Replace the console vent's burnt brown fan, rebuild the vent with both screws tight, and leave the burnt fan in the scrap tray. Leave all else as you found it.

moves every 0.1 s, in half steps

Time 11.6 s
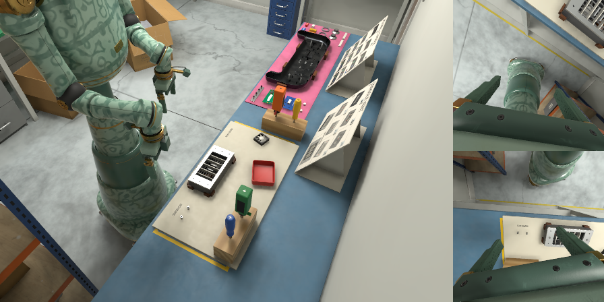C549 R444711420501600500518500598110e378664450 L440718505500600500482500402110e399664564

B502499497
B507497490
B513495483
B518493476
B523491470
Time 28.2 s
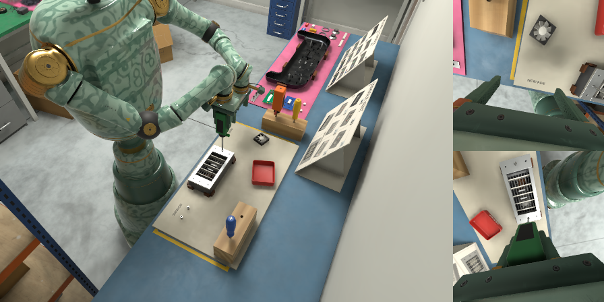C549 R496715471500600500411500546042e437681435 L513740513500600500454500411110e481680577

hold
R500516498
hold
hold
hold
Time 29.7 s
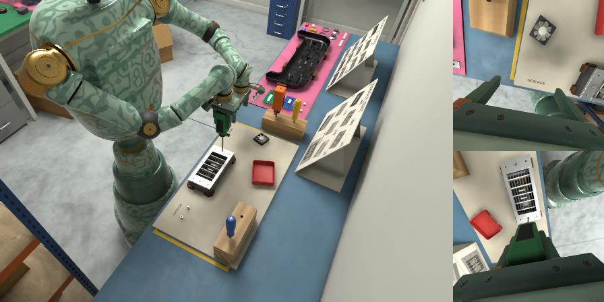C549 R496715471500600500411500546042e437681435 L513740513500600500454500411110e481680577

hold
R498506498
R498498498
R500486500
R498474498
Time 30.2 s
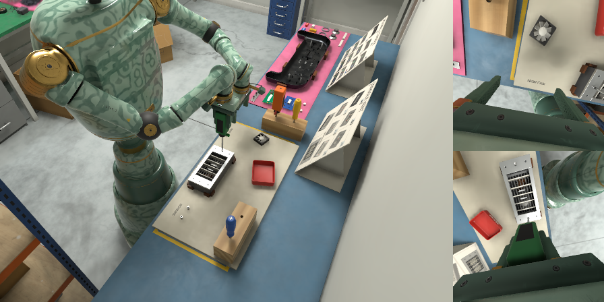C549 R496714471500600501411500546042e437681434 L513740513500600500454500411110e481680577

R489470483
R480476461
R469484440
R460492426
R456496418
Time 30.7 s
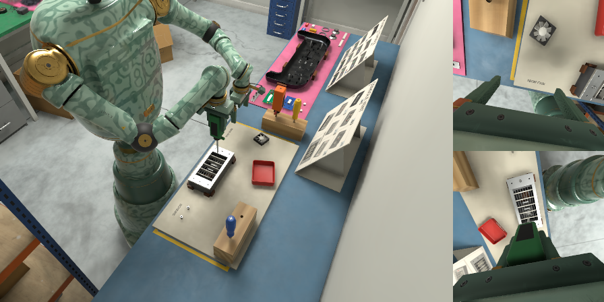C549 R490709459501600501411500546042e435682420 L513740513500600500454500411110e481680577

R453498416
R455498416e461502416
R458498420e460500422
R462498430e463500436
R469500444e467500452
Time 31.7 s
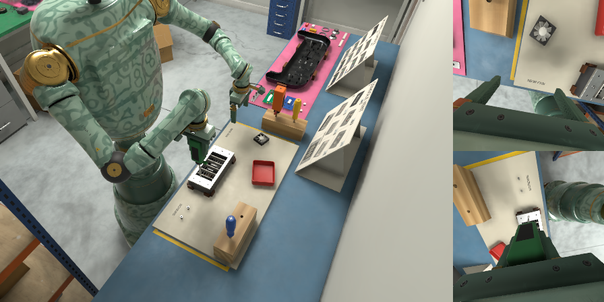C549 R476710432500600500411500546042e421684395 L513740513500600500454500411110e481680577

hold
R500496500
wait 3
R498502502
R498508504
R498512504
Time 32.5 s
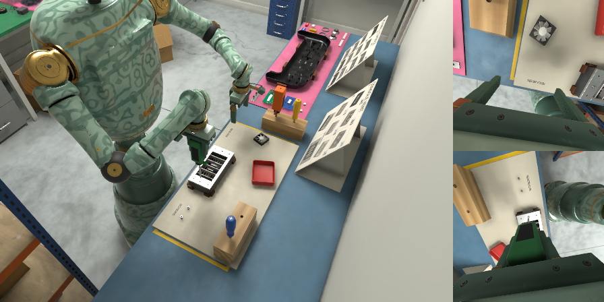C549 R476711433500600500411500546042e420685396 L513740513500600500454500411110e481680577

R498516502
R500514500
R500510500
R500508500
R498506500
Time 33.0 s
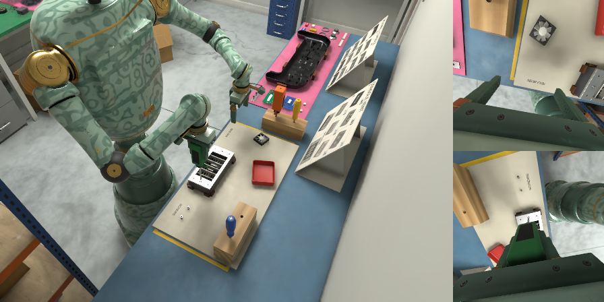C549 R476715433500600500411500546042e419688398 L513740513500600500454500411110e481680577

R498502500
hold
hold
R500502502
R498506502
R500510500
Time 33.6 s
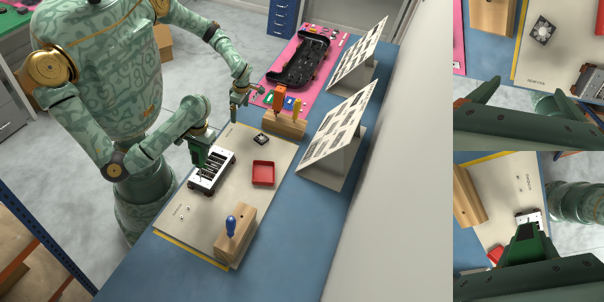C549 R476715433500600499411500546042e418688398 L513740513500600500454500411110e481680577

R500512500
R500514500
hold
hold
R498516500
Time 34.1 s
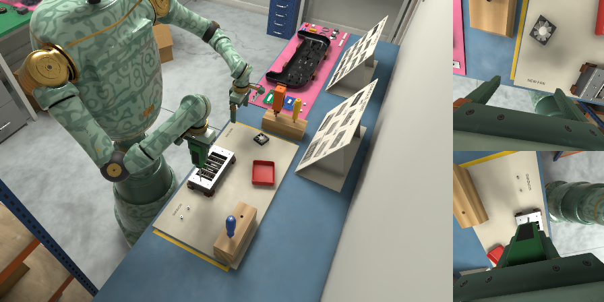C549 R476715433500600499411500546042e418688398 L513740513500600500454500411110e481680577

hold
hold
R500516500
R500514500
hold
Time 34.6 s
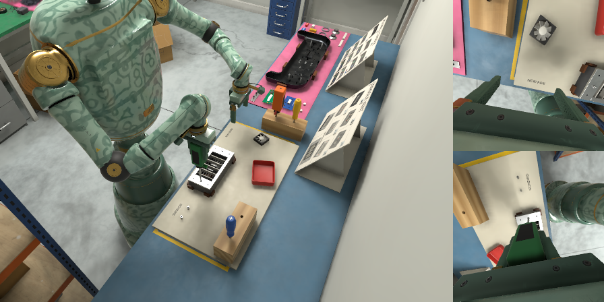C549 R476715433500600499411500546042e419688398 L513740513500600500454500411110e481680577

hold
hold
hold
hold
hold
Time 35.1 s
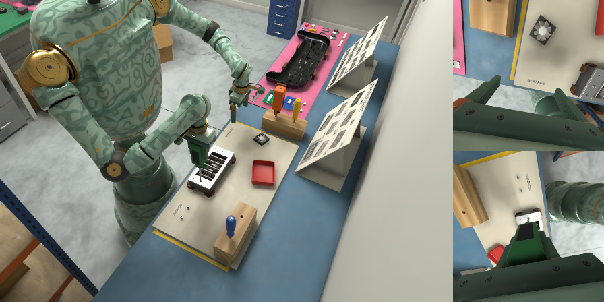C549 R476715433500600499411500546042e419688398 L513740513500600500454500411110e481680577

hold
hold
R498516500
hold
R500516500
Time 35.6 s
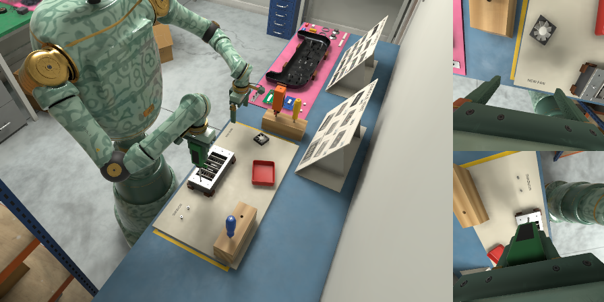C549 R476715433500600499411500546042e419687398 L513740513500600500454500411110e481680577

hold
R498514500
hold
hold
hold
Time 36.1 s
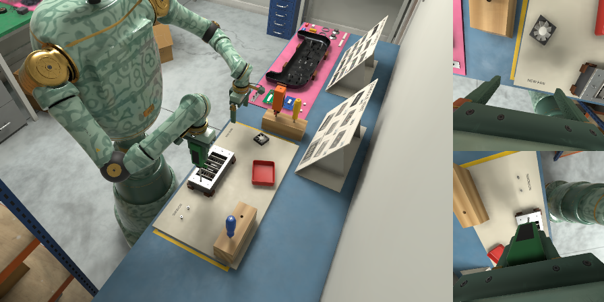C549 R476715433500600499411501546042e419688398 L513740513500600500454500411110e481680577

hold
R500516500
hold
hold
hold
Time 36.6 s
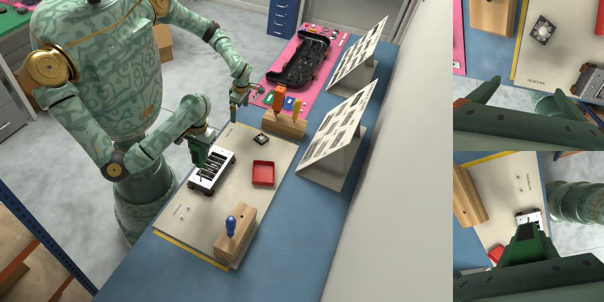C549 R476715433500600499411500546042e419688398 L513740513500600500454500411110e481680577

hold
R498514500
R498506500
R498496500
R500484500
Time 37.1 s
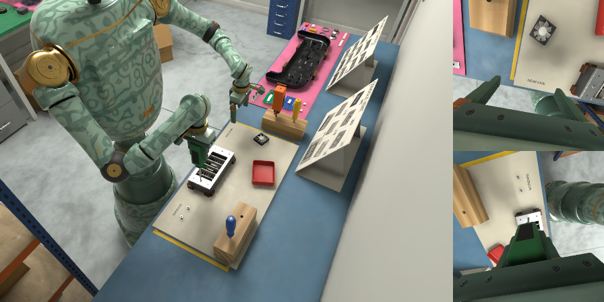C549 R476715433500600500411500546042e418688398 L513740513500600500454500411110e481680577

R500474496 L498498496500504500500
R499476476 L489492481500522500500
R501480450 L478484457500542500500
R502480424 L469476438500552500500
R503476406 L464472426500552500500
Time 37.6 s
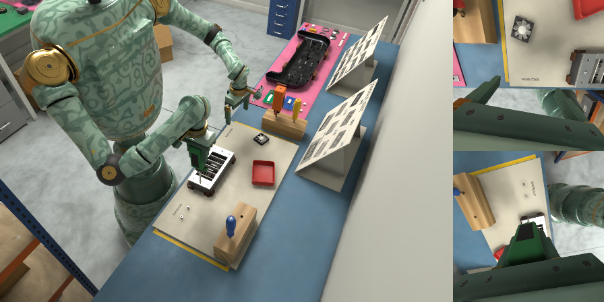C549 R476709423500600500411500546042e417684391 L509737504500600500432500426110e484681572

R503476402 L464472424500550500500
R503474402 L462472422500552500500
R503474402 L462472424500552500500
R505474400 L462472424500552500500
R505474402 L462472424500550500500e512506425
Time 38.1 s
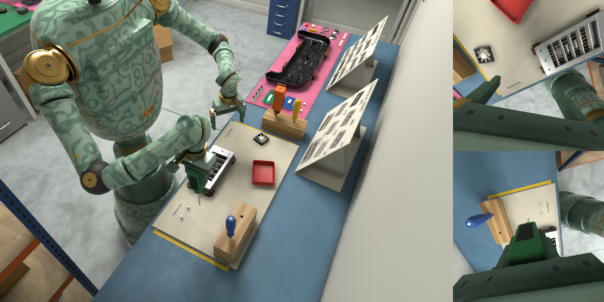C549 R477703395500600500411500546042e412677380 L499729483500600500405500468110e490683554

R503474402 L462472424500550500500e508504423
R503474402 L462472424500550500500e506498422
R503474402 L464472422498550500500
R503474402 L462472422498552500500
R503474404500502500500 L462472426500552500500
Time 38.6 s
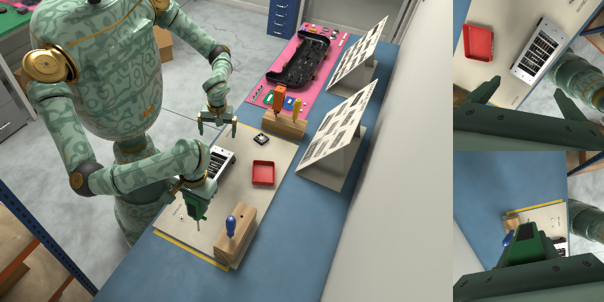C549 R479697368500600500411500546042e411668373 L489722462500600500401500516110e492682532

R505474406e520476499 L471476439500550500500e492494434
R503476414e526480505 L480482457498548500500
R503482436e522480505 L489492481498528500500
R502484454e518482503 L496496496500508500500
R503490478
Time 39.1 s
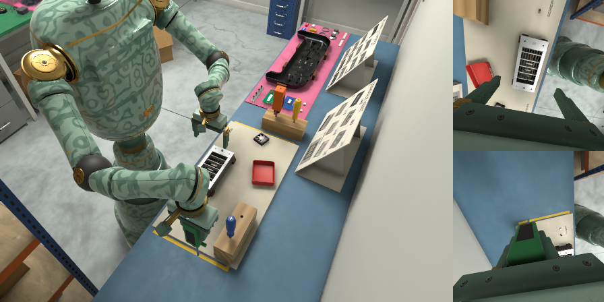C549 R480692347500600501411499546042e417662373 L485718452500600500412500547110e490681521

R502496494
hold
hold
hold
hold
R498496502
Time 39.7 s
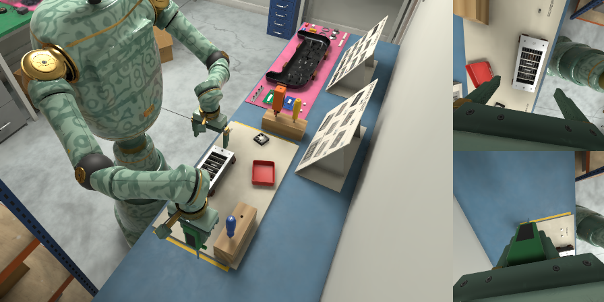C549 R480691346500600500411500546042e417662374 L485718452500600500411500546110e490681521

hold
hold
R500496502
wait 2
R498500500 L498504500e508494504
R498512500e506522506 L498514500e528484504
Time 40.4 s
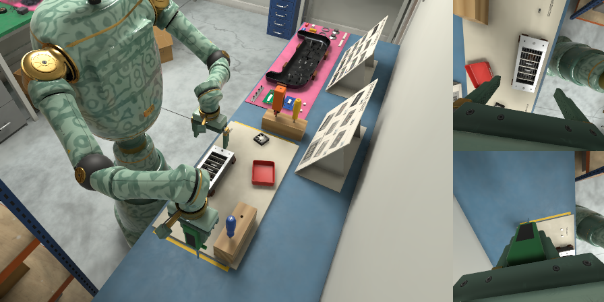C549 R480692346500600500411500546042e417662374 L484719452500600500411500546110e491680522

R500528502e511542509 L500528502e540484506
R502542502e513554509 L500542502e540494504
R502550500e508558508 L500550500e532504502
R500548500e504552500 L498548500e526512501
R498540502e497544490 L498540502e522516499
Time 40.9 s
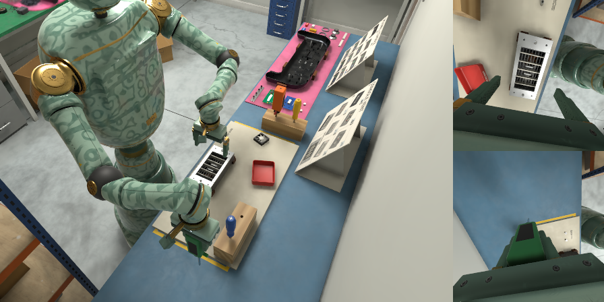C549 R480705346500600500411500546042e420676376 L485731452500600500411500546110e500680522

R498538502e495542488 L498540502e520518499
R498538502e495540488 L500540500e518520497
R498536500e495538486 L500538500e518520495
R500534500e495536484 L498534502e520518495
R500534500e497538484 L498536502e520518495
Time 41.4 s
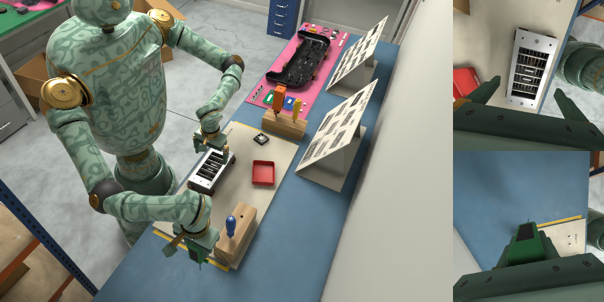C549 R480716346500600500411500546042e418688372 L484742452500600500411500546110e505685521

R498536500e495540484 L500540502e520516493
R498532502e495538482 L500536500e522512493
R498518502e495526480 L498522500e522502491
Re497512488 Le516490493
hold
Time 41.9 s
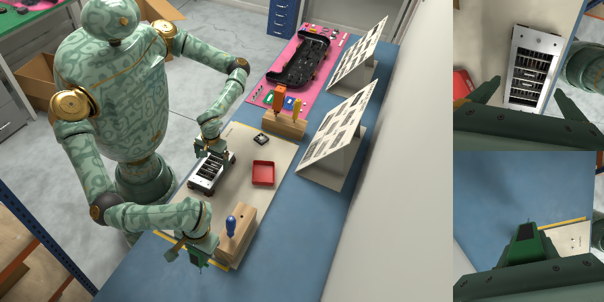C549 R480722346500600500411500546042e417696368 L485748451500600500411500546110e510687519

hold
hold
hold
L500508500
L500516502
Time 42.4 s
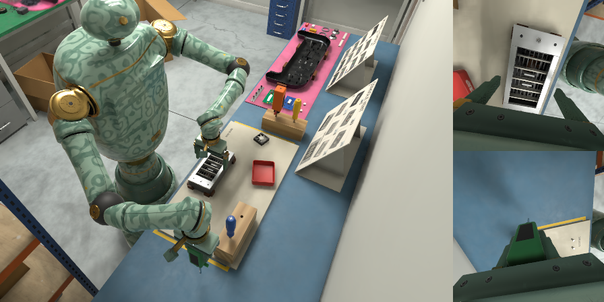C549 R480722346500600500411500546042e417696368 L485749452500600500411500546110e510687519

L500520502
L500520500
L498518500
L498514502
L500508502
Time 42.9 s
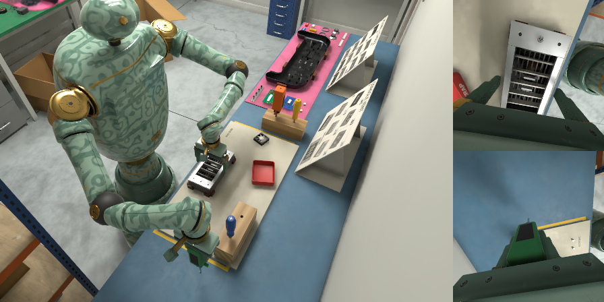C549 R480722346500600500411500546042e417696368 L485754452500600500411500546110e509690519

hold
hold
L498498500500500500460
L498498500500500500460
L498500502500500500460
L498500502500500500490
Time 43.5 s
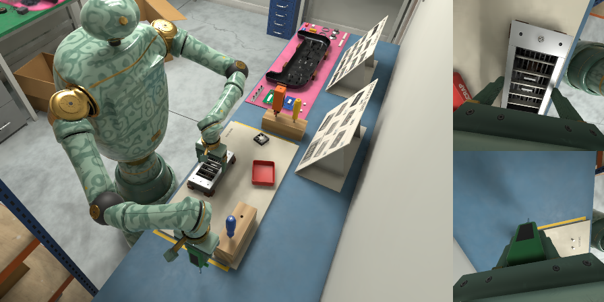C549 R480722346500600500411500546042e417696368 L485754452500600500411500546095e509690519

L498498502500500500490
L498498502500500500490
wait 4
L498494500
L498488500
L498480502
L500478502
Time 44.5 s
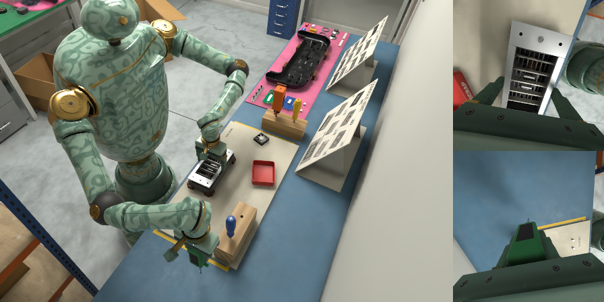C549 R480722346500600500411500546042e417696368 L485751452500600500411500546095e509689519

L500486500
L500494500
hold
hold
L509498524
L523498549
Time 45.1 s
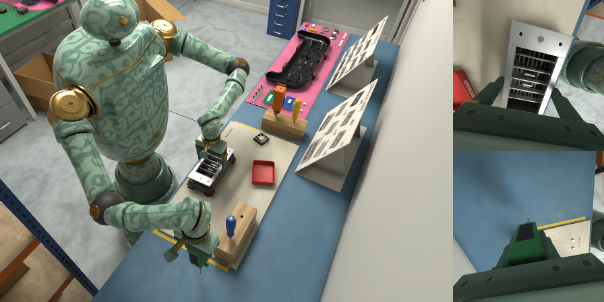C549 R480722346500600500411500546042e417696368 L486750453500600500411500546095e510687521

L536500572
L543500586
L545500592
R498496500 L547498592
L547498592
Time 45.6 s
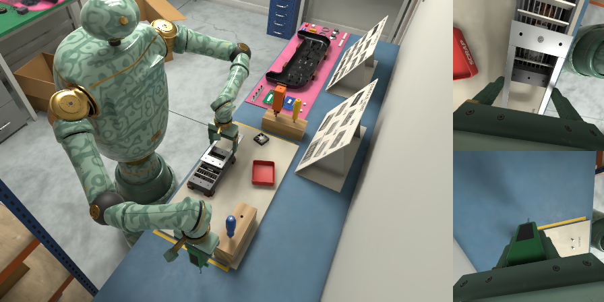C549 R480722346500600500411500546042e417696368 L497750476500600500411500546095e512685546

L547500592
L547502592
L545506588
L534522568500498498500
L522536545
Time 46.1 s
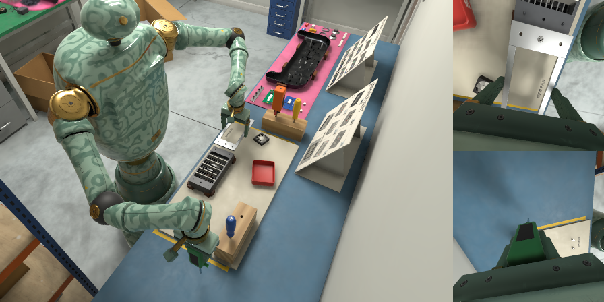C549 R480722346500600500411500546042e417696368 L509753499500600500411500546095e506682570

L511544521
L502542508500500500500
L498534502
L498524500
L498514500
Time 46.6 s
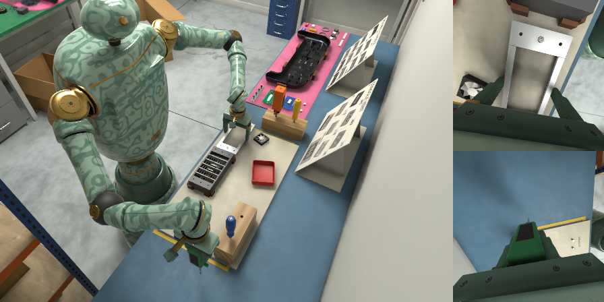C549 R480722346500600500411500546042e417696368 L510763502500600500411500546095e504687571

L500508500
L498504500
hold
hold
hold
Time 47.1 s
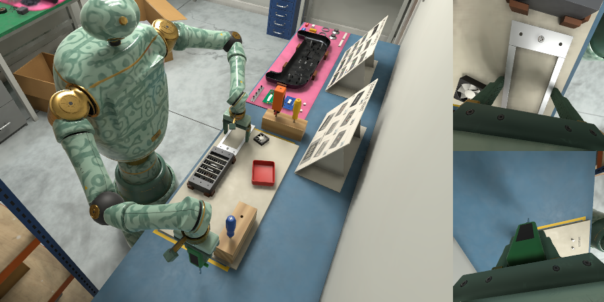C549 R480722346500600500411500546042e417696368 L510764502500600500411500546095e504687571

L500500500500500500513
hold
hold
hold
L498496502
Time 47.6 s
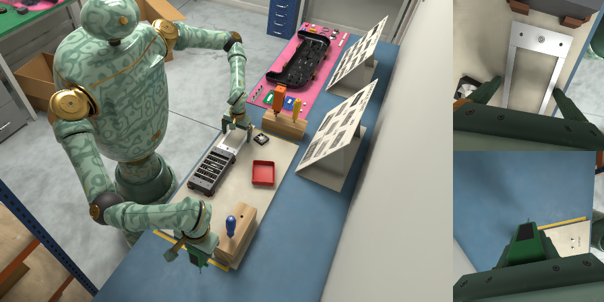C549 R480722346500600500411500546042e417696368 L510764501500600500411500546108e504688570

L498490502
L500484500
L500476500
L498464494500486500460
L493450484500462500460
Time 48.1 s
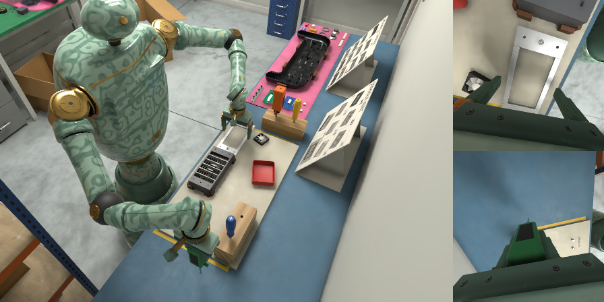C549 R480722346500600500411500546042e417696368 L510757501500600500408500538094e505685571

L488452467500448500460
L481468447500442500460
L477484435500442500460
L476494433500442500460
L476498433500442500484
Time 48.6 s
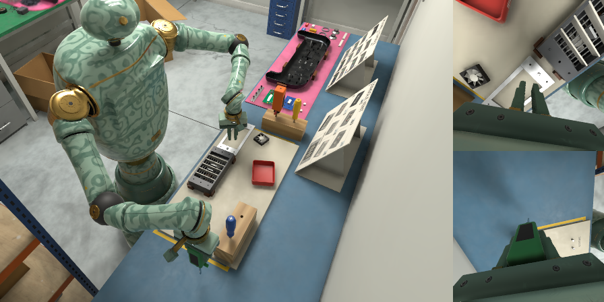C549 R480722346500600500411500546042e417696368 L505751485501600500401501485012e510684558

L476500433500440500500
L476500431498440500500
L476498431498442500500
L476498433500442500500
L477500437500440500500
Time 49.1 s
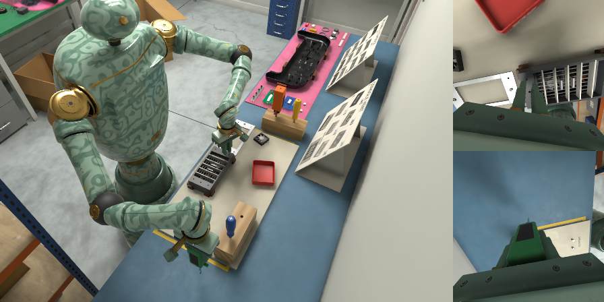C549 R480722346500600500411500546042e417696368 L499752466500600501425501434012e513684537

L481502451498440500500
L488504471498442500500
L495502488498456500500
L498500498498480500500
hold
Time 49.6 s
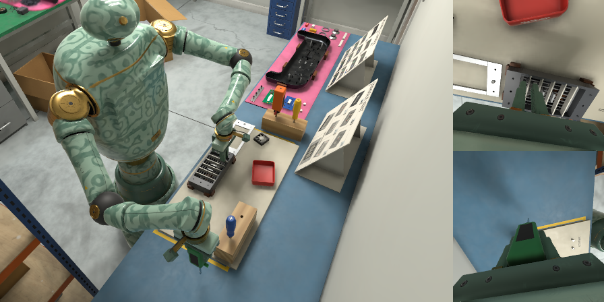C549 R480722346500600500411500546042e417696368 L497753460500600500454500411012e513683529

L500500500500500500500
hold
hold
L498498502
hold
hold
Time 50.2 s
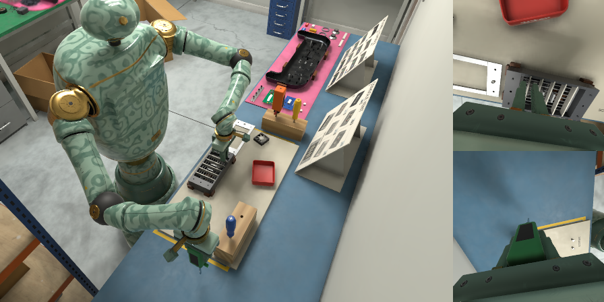C549 R480722346500600500411500546042e417696368 L497753460500600500454500411012e513683529

hold
L500508500
L500518500
L498518500
L498512502
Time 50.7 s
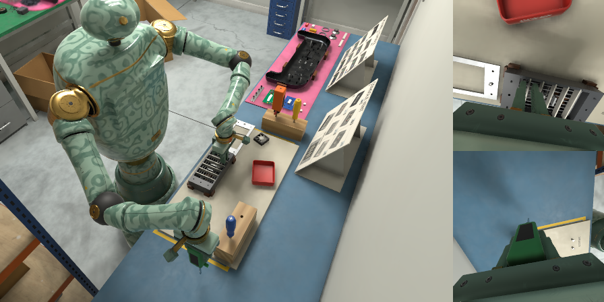C549 R480722346500600500411500546042e417696368 L497756460500600500454500411012e512685529

L500506502
hold
hold
L498500500500500500488
hold
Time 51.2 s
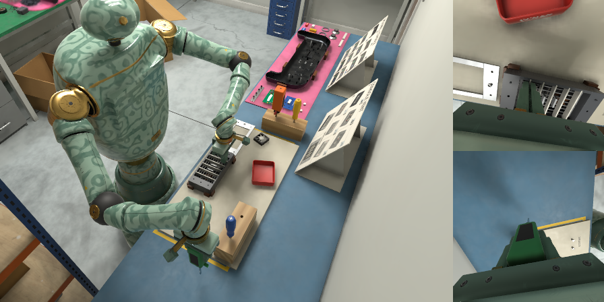C549 R480722346500600500411500546042e417696368 L497756460500600500454500411002e512686529

hold
hold
hold
hold
L500494502
L500486502
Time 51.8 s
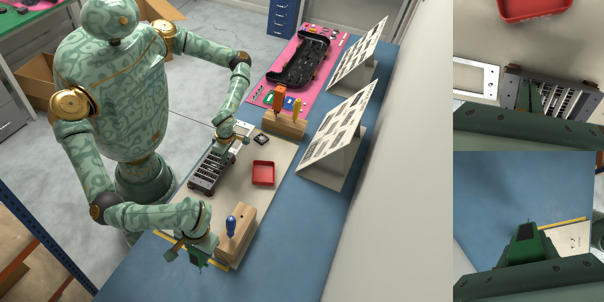C549 R480722346500600500411500546042e417696368 L497756460500600500454500411002e512686529

L500478502
L502472498
L517470483
L534474466
L546484454
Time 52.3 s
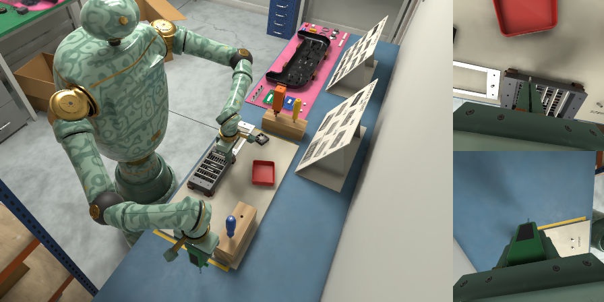C549 R480722346500600500411500546042e417696368 L502749455500600501454500411002e513681526

L551492449
L551498449498500498500
L549502451
L544512456
L538524462
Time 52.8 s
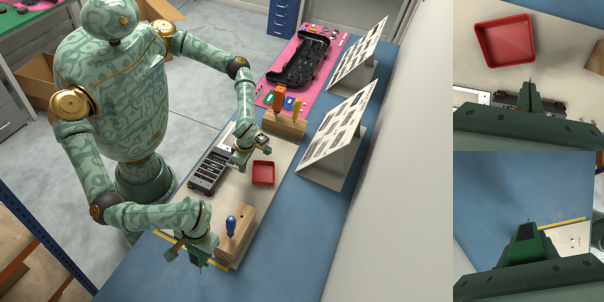C549 R480722346500600500411500546042e417696368 L516751442499600501454500411002e510682514

L521538479
L508546494
L500540500
L498530500
L498520500
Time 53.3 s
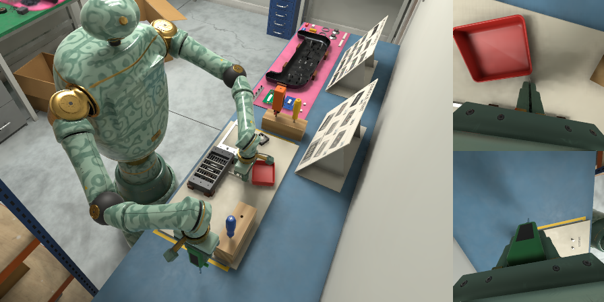C549 R480722346500600500411500546042e417696368 L518761440500600500454500411002e506688509

L498512502
L500508502
L500506502
hold
hold
L498500500500500500510
